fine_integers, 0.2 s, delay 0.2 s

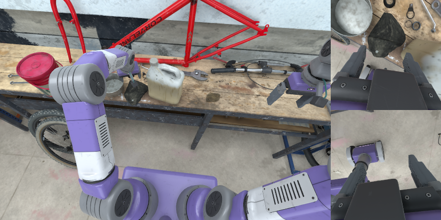R 390 -376 359, 0 0 -100, 0 -100 0, 92. L 584 250 179, 32 12 -94, 35 -94 0, 80. Camera 35 7 855, 48 5 -87, 11 -99 0
39007,-37609,35859,-31410,-27,32,9177,58446,25048,17916,-29886,-5334,-5250,7989

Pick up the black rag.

39025,-37575,32209,-31407,-37,22,9177,58460,25062,14355,-29884,-5334,-5254,7989
